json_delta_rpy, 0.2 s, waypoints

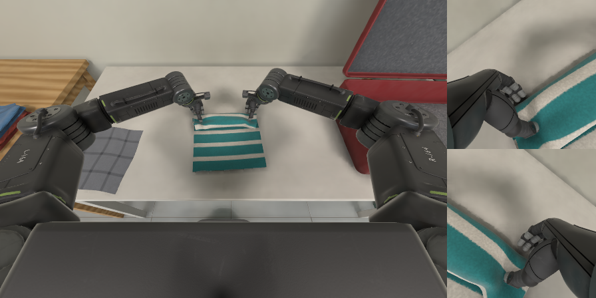R 579 -107 782, -23 16 -96, 97 5 -22, 45, tips 12 9 104, 18 66 105, 4 66 105, -10 67 102, -23 69 92. L 569 95 782, -21 -18 -96, -98 -4 22, 43, tips 13 -10 104, 17 -66 105, 4 -66 106, -10 -67 102, -23 -68 92. Base. Head 0 60. Camera 119 0 1285, 50 0 -87, 0 -100 0

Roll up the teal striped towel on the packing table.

{"right": {"position": {"x": -4.0, "y": 0.0, "z": -2.6}, "rotation": {"roll": 0.0, "pitch": 3.1, "yaw": -0.5}, "grip": 0.39, "thumb": {"thumb_x": 0.3, "thumb_y": 6.2, "thumb_z": 0.0}, "index": {"index_x": 0.0, "index_y": -7.9, "index_z": 0.0}, "middle": {"middle_x": 0.0, "middle_y": -8.0, "middle_z": 0.0}, "ring": {"ring_x": 0.0, "ring_y": -7.9, "ring_z": 0.0}, "little": {"little_x": 0.0, "little_y": -2.8, "little_z": 0.0}}, "left": {"position": {"x": -2.6, "y": 0.1, "z": -2.5}, "rotation": {"roll": 0.0, "pitch": 3.2, "yaw": -0.2}, "grip": 0.38, "thumb": {"thumb_x": 0.1, "thumb_y": -5.1, "thumb_z": 0.0}, "index": {"index_x": 0.0, "index_y": 6.9, "index_z": 0.0}, "middle": {"middle_x": 0.0, "middle_y": 9.0, "middle_z": 0.0}, "ring": {"ring_x": 0.0, "ring_y": 7.9, "ring_z": 0.0}, "little": {"little_x": 0.0, "little_y": 8.0, "little_z": 0.0}}, "base": {"forward": -0.3, "left": 0.0, "turn_left": 0.0}, "head": {"pan": -0.9, "tilt": -0.4}}
